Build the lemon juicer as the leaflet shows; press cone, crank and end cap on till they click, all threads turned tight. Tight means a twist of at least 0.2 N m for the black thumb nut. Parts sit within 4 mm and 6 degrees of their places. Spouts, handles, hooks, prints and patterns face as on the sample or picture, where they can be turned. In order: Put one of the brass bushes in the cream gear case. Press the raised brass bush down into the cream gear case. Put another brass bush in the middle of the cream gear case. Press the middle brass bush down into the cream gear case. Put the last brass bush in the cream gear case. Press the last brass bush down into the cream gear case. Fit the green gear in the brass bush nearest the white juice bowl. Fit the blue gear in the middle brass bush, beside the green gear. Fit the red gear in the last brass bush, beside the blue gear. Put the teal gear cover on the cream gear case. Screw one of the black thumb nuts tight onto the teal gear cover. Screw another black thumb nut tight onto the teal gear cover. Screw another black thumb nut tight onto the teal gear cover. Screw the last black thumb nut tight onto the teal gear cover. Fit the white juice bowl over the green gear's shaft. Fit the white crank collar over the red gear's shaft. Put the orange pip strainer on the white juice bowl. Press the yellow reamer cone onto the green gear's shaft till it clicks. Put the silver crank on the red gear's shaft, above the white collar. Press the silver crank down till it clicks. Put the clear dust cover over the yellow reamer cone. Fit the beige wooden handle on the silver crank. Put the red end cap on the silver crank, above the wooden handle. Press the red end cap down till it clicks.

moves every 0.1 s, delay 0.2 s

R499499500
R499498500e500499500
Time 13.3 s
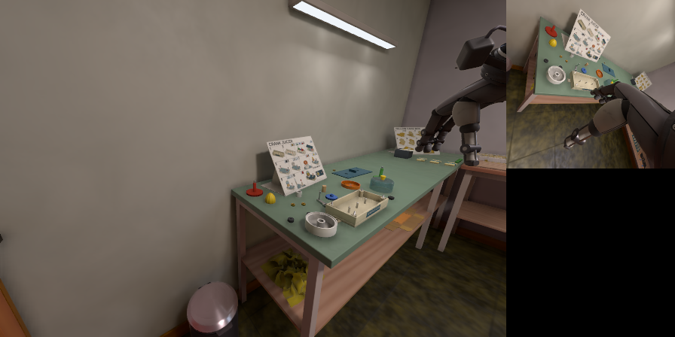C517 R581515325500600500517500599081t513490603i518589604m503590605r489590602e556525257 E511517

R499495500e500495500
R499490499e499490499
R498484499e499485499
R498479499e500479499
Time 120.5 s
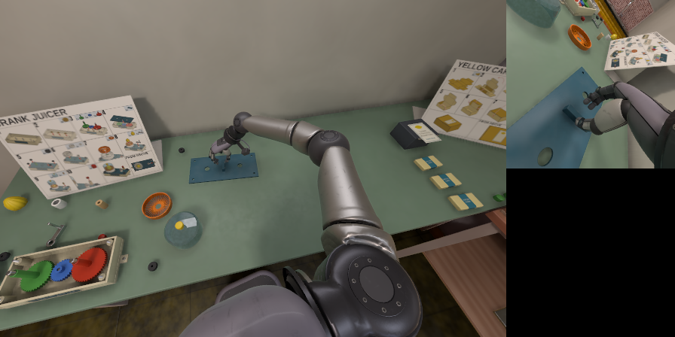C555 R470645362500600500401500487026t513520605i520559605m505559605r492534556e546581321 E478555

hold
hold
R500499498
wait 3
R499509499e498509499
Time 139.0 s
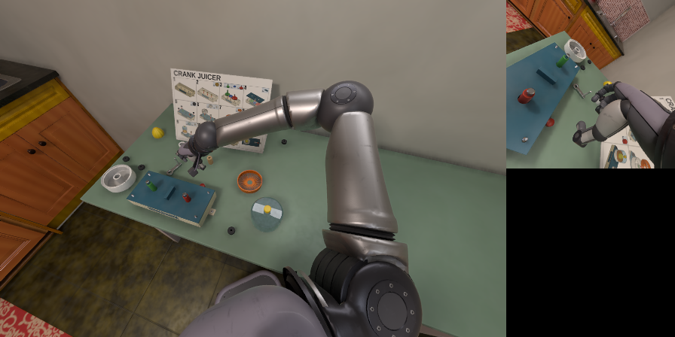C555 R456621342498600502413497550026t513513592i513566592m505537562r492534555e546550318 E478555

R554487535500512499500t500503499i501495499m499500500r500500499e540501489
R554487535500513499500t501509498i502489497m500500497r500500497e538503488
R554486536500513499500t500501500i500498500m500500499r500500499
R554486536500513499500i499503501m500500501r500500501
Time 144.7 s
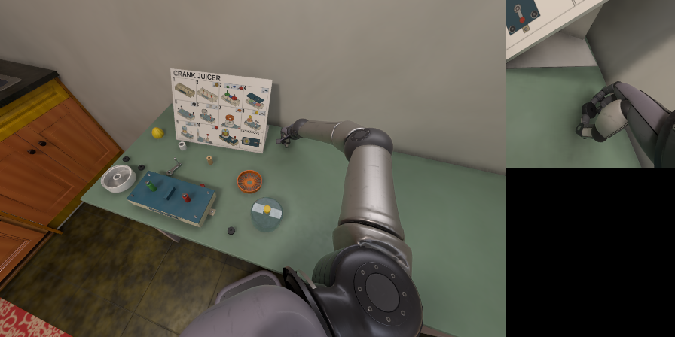C555 R538658399500600500478500598012t515522590i515555592m505537558r492534551e564575316 E478555

Rr500500498
hold
R499497498m500500498r500501498
R497485496500495499500
R495472494500489499500
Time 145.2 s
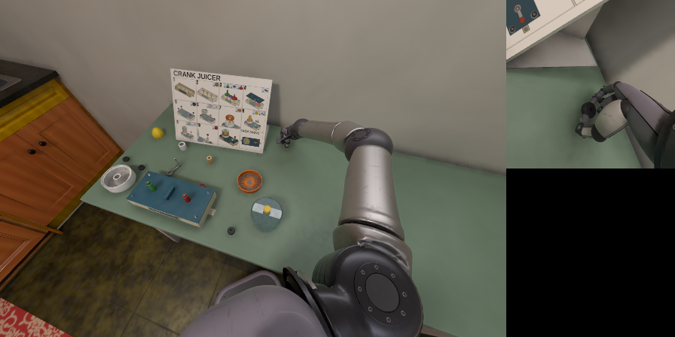C555 R538658399500600500478500598012t515522590i515555592m505537555r492534549e564575316 E478555

R492461492501482500500m500501498r500501499e524490488
R489457489500478500500e524492487
R487456487500476500500e522493487
R486456486500476500500e518493489
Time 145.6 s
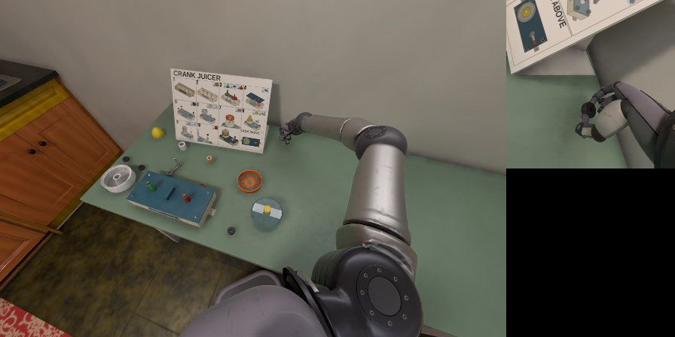C555 R536647397500600500462500592012t515522591i515555592m505538553r492536548e571571313 E478555

R485456486500476501500
R485457486500476500500
R485457486500476500500
R484460484500476500500
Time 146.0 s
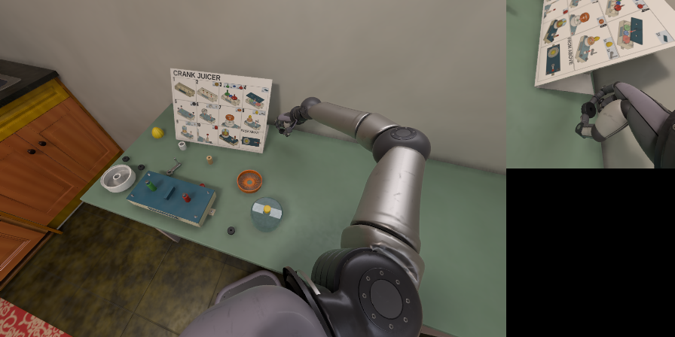C555 R531632392500600500437500578012t515522591i515555592m505538552r492536548e576568310 E478555

R479471480500477500500
R474485475500477500500
R469497471500476500500
R467504469499476500500
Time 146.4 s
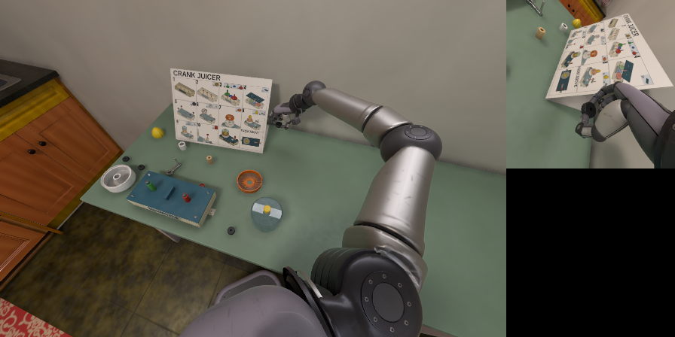C555 R524622386500600501418500557012t515522591i515555592m505538552r492536548e577566309 E478555

R466507468500476500500
R466509468500477500500
R466509468500477500500e494508505
R467509468499476500500e492506505
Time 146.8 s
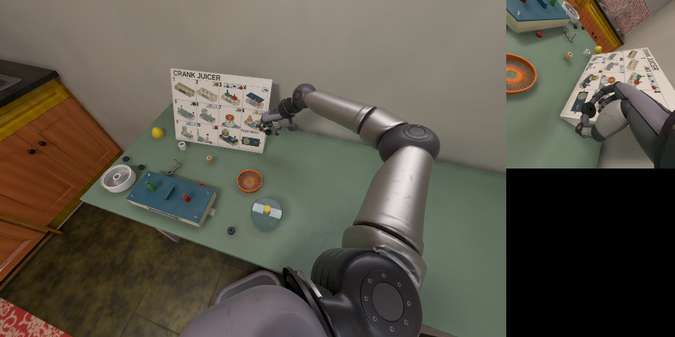C555 R513624375500600501405500532012t515522591i515555592m505538552r492536548e576566309 E478555

R467508468500476500500e490505507
R467508468500476500500e488505508
R466508468500477500500
R466509468500477500500
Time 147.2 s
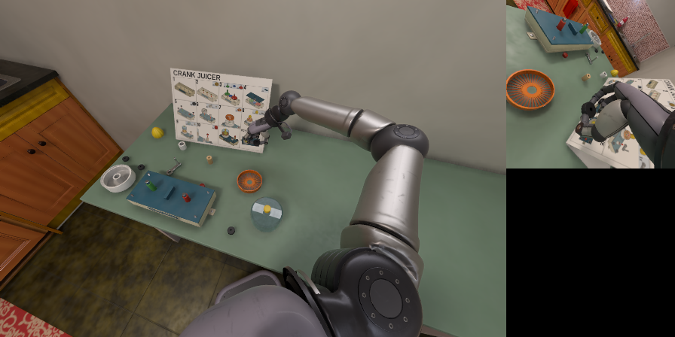C555 R502627364500600501400500503012t515522591i515555592m505538552r492536548e573568312 E478555

R466509468500477500500
R467508468500476500500
R467508469499476500500
R467508468499476500500
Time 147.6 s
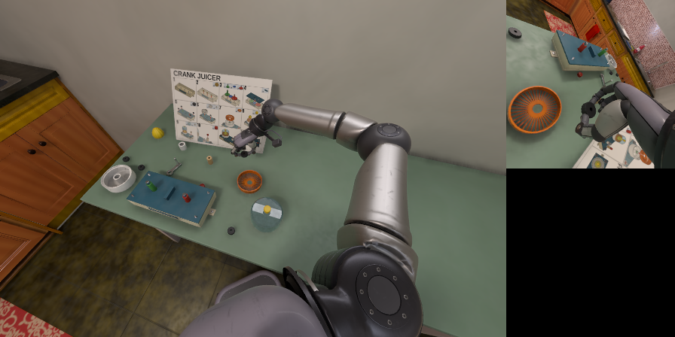C555 R490631354500600501403500476012t515522591i515555592m505538552r492536548e567570315 E478555

R466508468500477501500
R466509468500477501500
R466509468500477500500
R467508469500476500500
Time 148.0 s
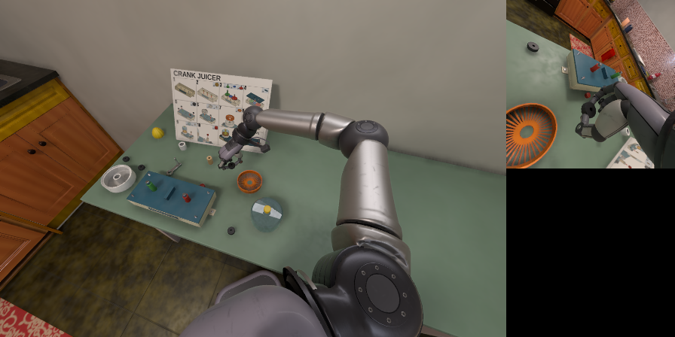C555 R479634343499600500414500449012t515522591i515555592m505538552r492536548e558571318 E478555

R467508469500476500500e465510507
R467508469500477500500e466510505
R469508470500479500500e465509504
R473507474500481500500e468508502
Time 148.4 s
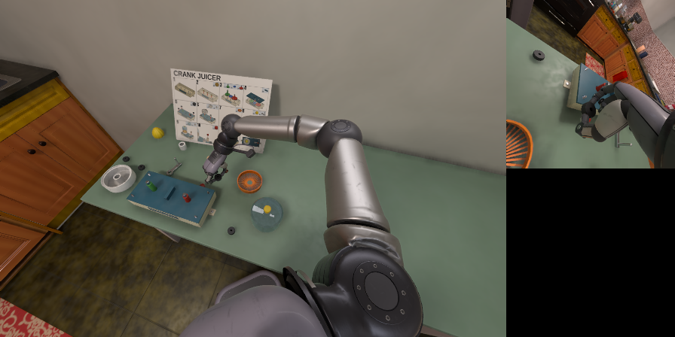C555 R468637332500600500432500427012t515522591i515555592m505538552r492536548e546574321 E478555

R482504482500487500500
hold
hold
hold
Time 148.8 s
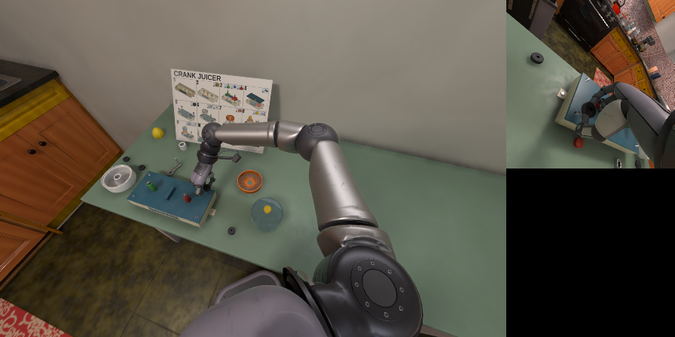C555 R461639325500600500446499416012t515522591i515555592m505538552r492536548e538576322 E478555

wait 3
R500500499
hold
hold
R499501499
R499502499
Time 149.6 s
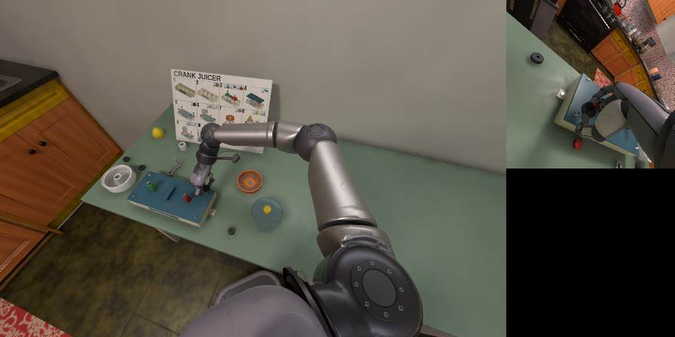C555 R461639325500600500446499416012t515522591i515555592m505538552r492536548e538576322 E478555

R499504500
R500505500
R500506499
R500506499
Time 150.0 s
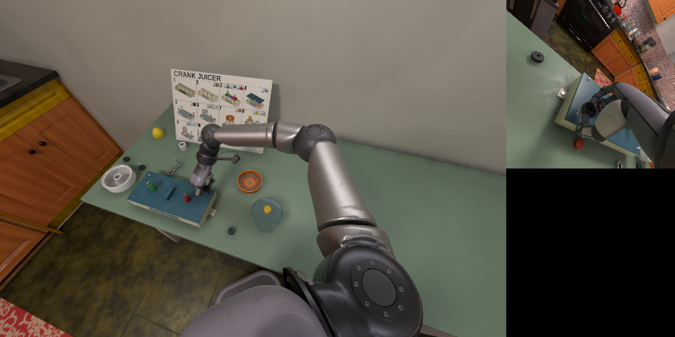C555 R461641326500600500446499416012t515522591i515555592m505538552r492536548e537577322 E478555

R500505499
R500505499
R500505499
R499506499
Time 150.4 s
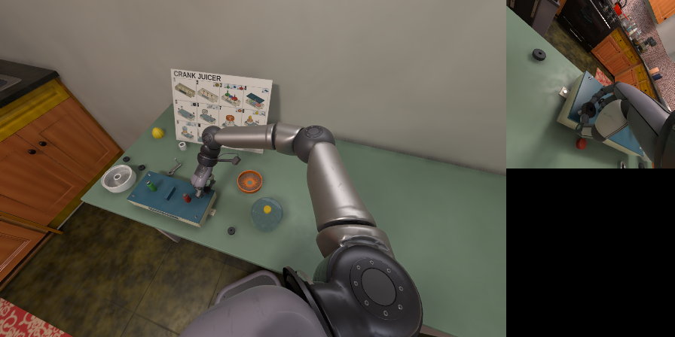C555 R461643326500600500446499416012t515522591i515555592m505538552r492536548e537578321 E478555

R499506499
R499505499
R500504499
hold
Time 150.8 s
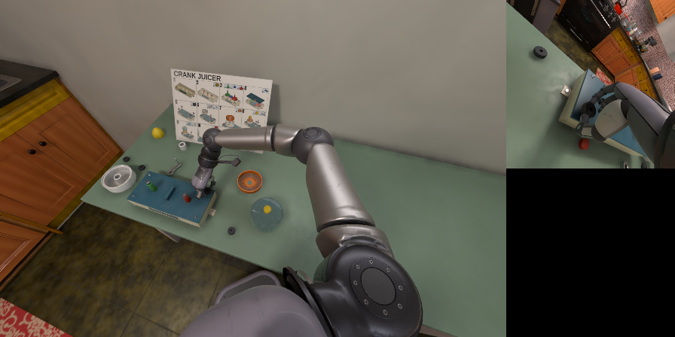C555 R461645326500600500446499416012t515522590i515555592m505538552r492536548e537579321 E478555

hold
R500500499t500505498i500493497
R498499499t500502499i500497499
R486499498t500499500i500501500
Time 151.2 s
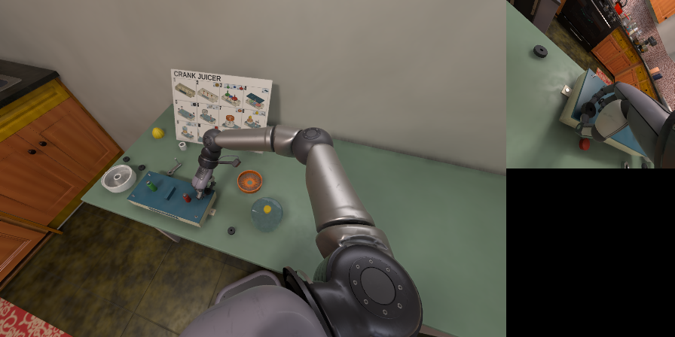C555 R461645326499600500446499416012t515522591i515555592m505538552r492536548e537579321 E478555

R478499496t500498500i501502500
R493499485t499496500i500504500
R517499476t498498499
R534499487
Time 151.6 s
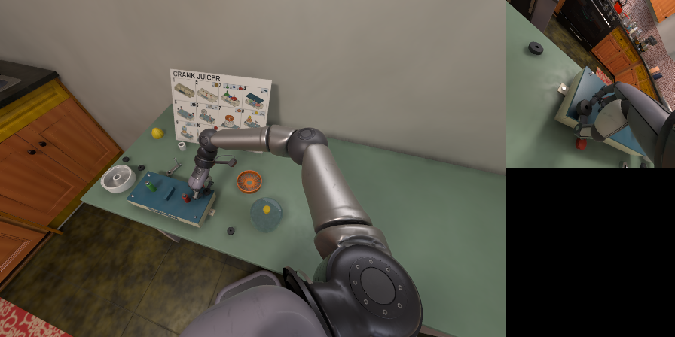C555 R457645324500600500446500416017t515518592i515557592m505538552r492536548e533579321 E478555

R532499505
R503499524t503502498i500501500e492506500
R473500531t501502500m500499504r500499504e464510499
R460501512t500501500i499501500m500500505e459509499
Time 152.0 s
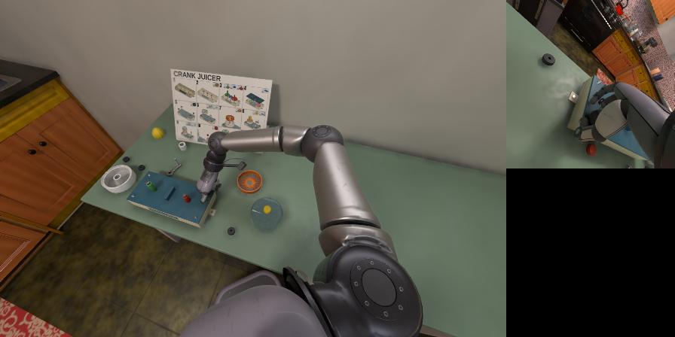C555 R465645327500600499446499416019t514517590i516561591m505538553r492536548e540578322 E478555

R465500493i498496500m500500505r500499504
R496501472i499496499m500499504r500499503
R526499467m500499504r500499503
R540498486
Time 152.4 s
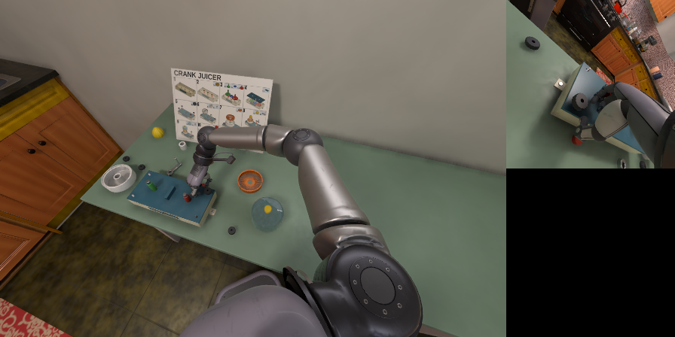C555 R457645325500600499446500416018t514518590i514560592m505537558r492534552e533579320 E478555

R534499506m500500502
R503498524t506503498i500501500r500500501
R473499531t501501499m500500501
R460501511t500501500e459509499
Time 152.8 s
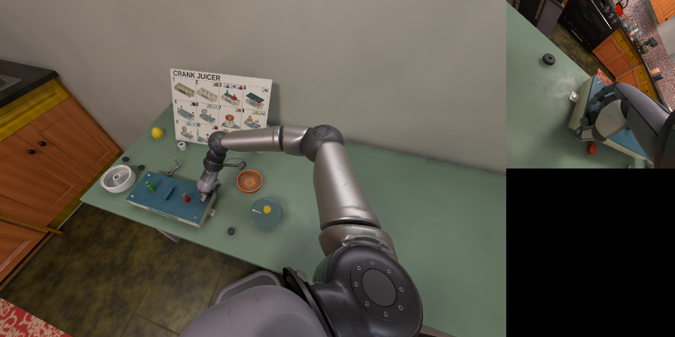C555 R466644326499600500446500416018t514518590i514560591m505536561r492534554e540577322 E478555

R464501493i499496500e477505498
R496502472i499496499
R526499467
R540498486
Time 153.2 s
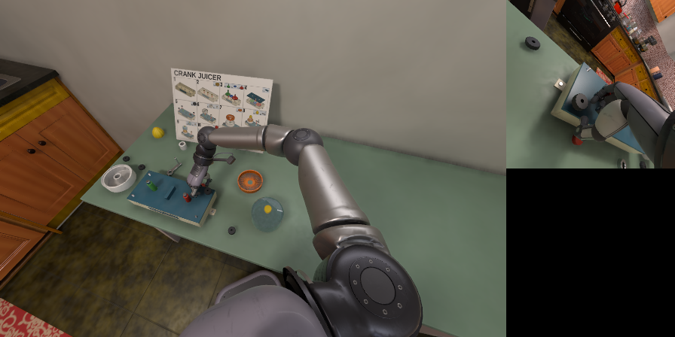C555 R457645325500600499446499416017t514519590i514561592m505536562r492534555e533579320 E478555

R534499506
R503499524t505504498
R473500531t501501499
R460501512
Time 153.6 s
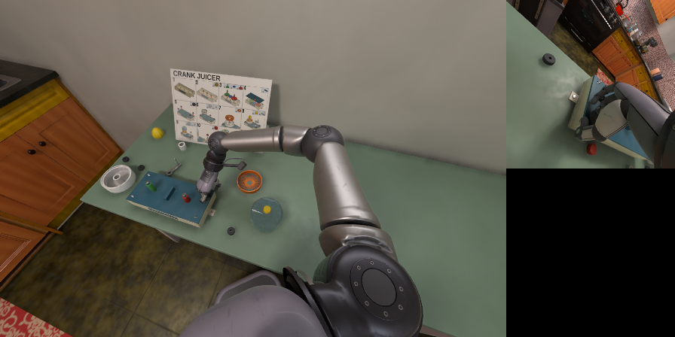C555 R466645326499600500446499416017t514519590i514560591m505536562r492534555e540578322 E478555

R464501494i499496500
R495501472t499499501e512498500
R526498467
R540497486
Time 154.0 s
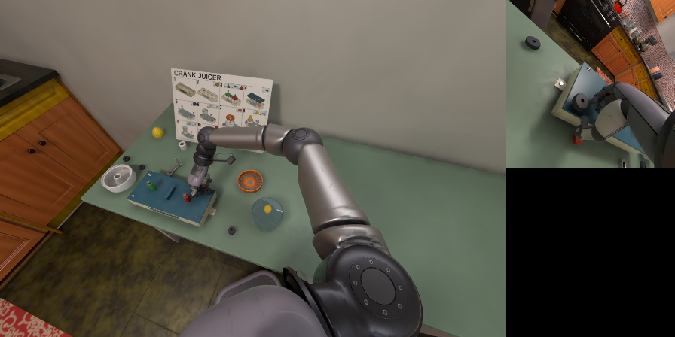C555 R457645325500600499446499416017t514519590i514560591m505536562r492534555e533579320 E478555

R534499506t507502499
R503499524t507504498
R473500531t502501499
R460501512
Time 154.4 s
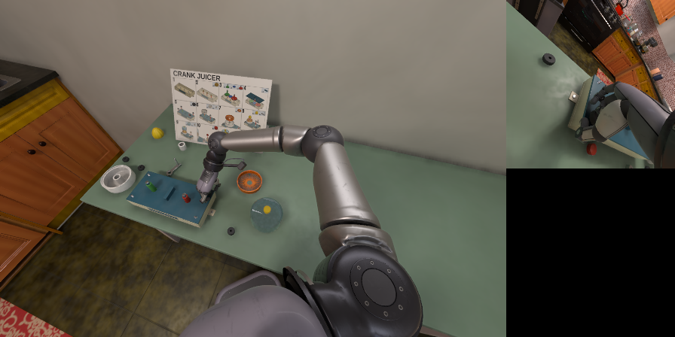C555 R466645326499600500446499416018t514518590i514560591m505536562r492534555e540578322 E478555

R465501494
R496502472e510498501
R526499467e538495501
R540498486
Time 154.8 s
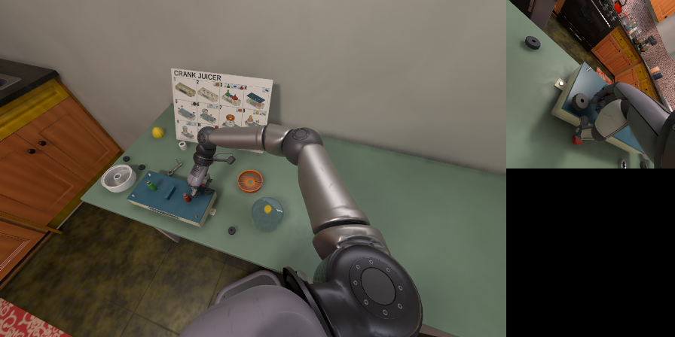C555 R457645325500600499446499416018t514518590i514560591m505536562r492534555e533578320 E478555

R534499506
R503499523t506503499
R473499530t501501500
R460501511
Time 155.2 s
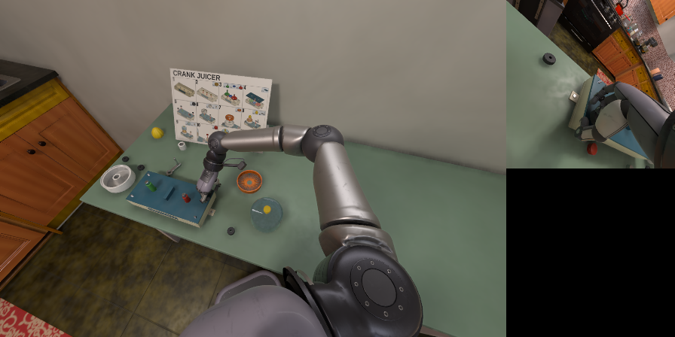C555 R466645326499600500446500416018t514518590i514560591m505536562r492534555e540578322 E478555

R465501494
R496501473
R526498467e537494501
R539498486
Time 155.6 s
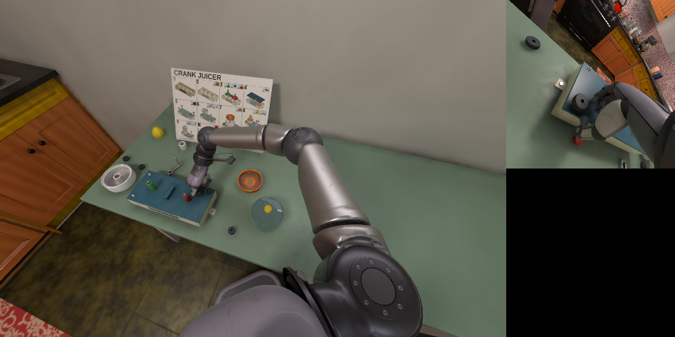C555 R457645325500600499446499416017t514519590i514560591m505536562r492534555e533578320 E478555

R534499506
R503499524t506503498
R473500530t501501499
R460501511
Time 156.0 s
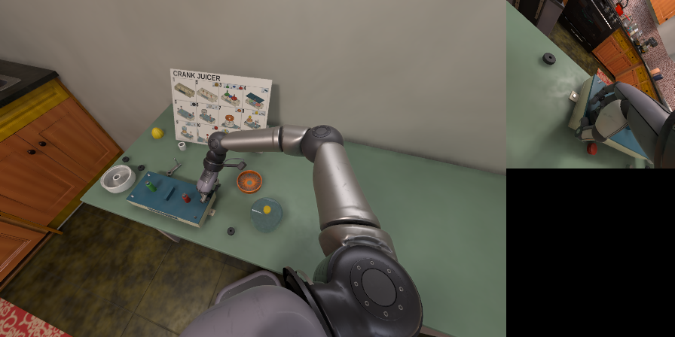C555 R466645326499600500446500416017t514518590i514560591m505536562r492534555e540578322 E478555

R464501494t499500500
R495502473
R526499467e538494501
R540498486
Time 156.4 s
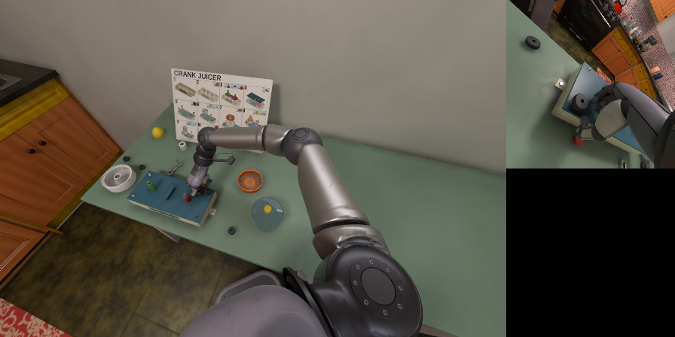C555 R457646325500600499446499416017t514519590i514560591m505536562r492534555e532578320 E478555

R535499506t508501500
R504498523t508503499
R473499530t502501500
R459501512
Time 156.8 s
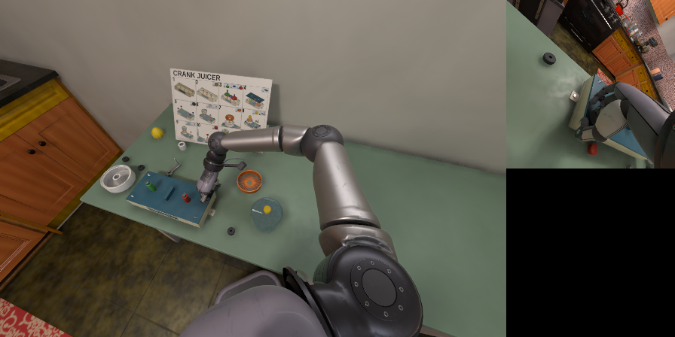C555 R465645327500600499446499416018t515518590i515560591m505536562r492534555e540578322 E478555

R464501494t499500500
R496502473e509497501
R527499467e539494501
R540498486
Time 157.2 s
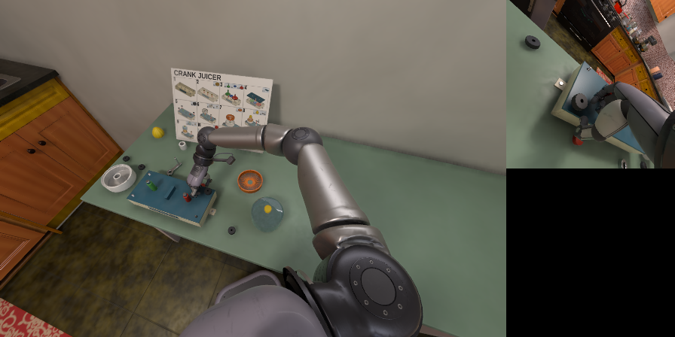C555 R457646325500600499446500416018t514518590i514560591m505536562r492534555e533578320 E478555

R533499506
R502498525t505504499
R473499531t501501500
R460500511
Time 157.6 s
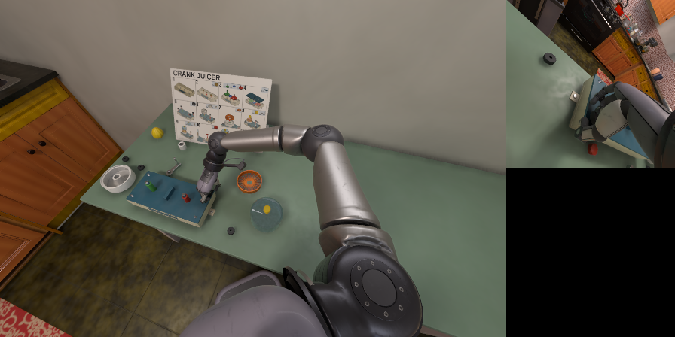C555 R466645326499600500446500416018t514518591i514560591m505536562r492534555e540577322 E478555

R465501493
R496502472
R526499467e537494501
R539498486
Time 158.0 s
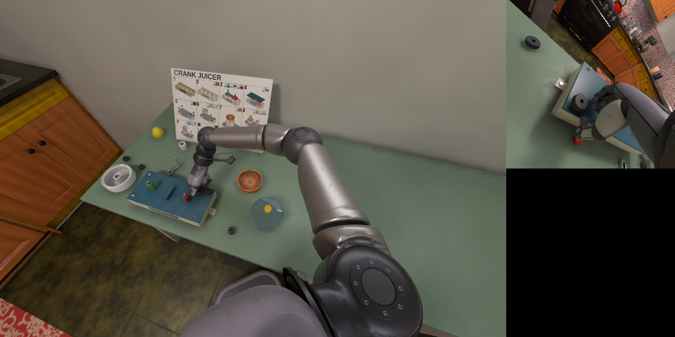C555 R458645324500600500446500416018t512518591i514560591m505536562r492534555e532578321 E478555

R534499505
R506499520t506504498
R481499526t502501499
R477500512
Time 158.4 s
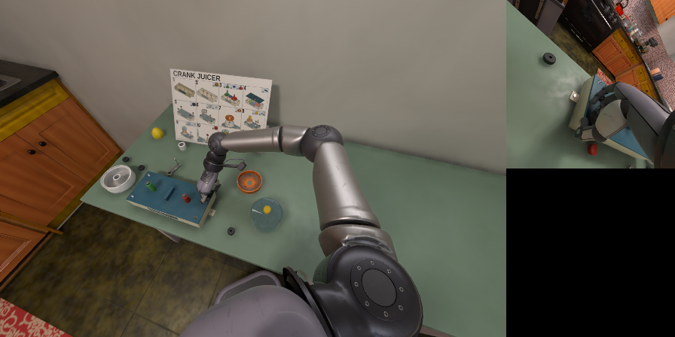C555 R466645326499600500446500416018t514518591i514560591m505536562r492534555e540578322 E478555

R485500501t499500500
R494502495
R499501493
R500499494i499498500
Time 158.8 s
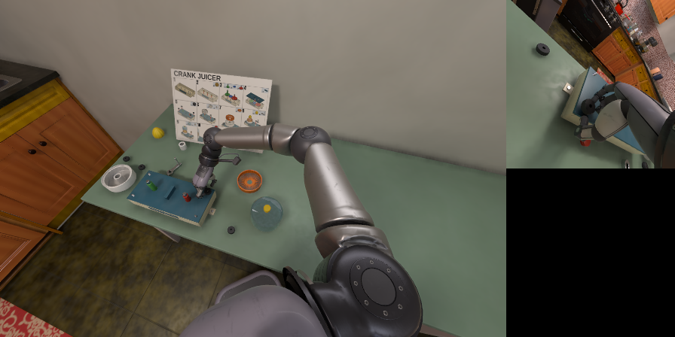C555 R462646327500600500446499416017t514519590i514561591m505536562r492534555e536578321 E478555

hold
Ri499500500
Ri500501500
hold
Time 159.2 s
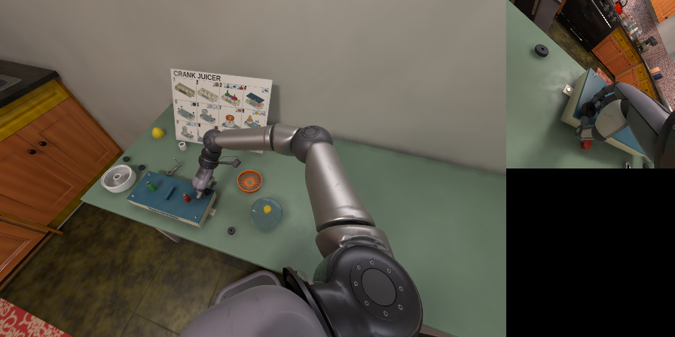C555 R461646326500600500446500416017t514519590i514560592m505536562r492534555e536578321 E478555

hold
R500499498
R498499498
R486499498
R478499495
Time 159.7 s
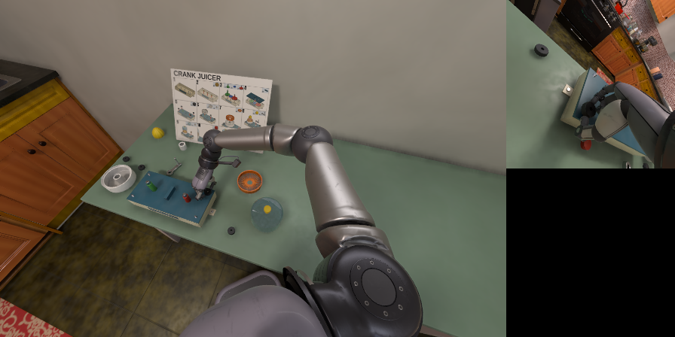C555 R461646325500600500446499416017t514519590i514560592m505536562r492534555e536578321 E478555

R494500485e500501500
R519500477e529497500
R535499488e538497500
R534500505t509502499
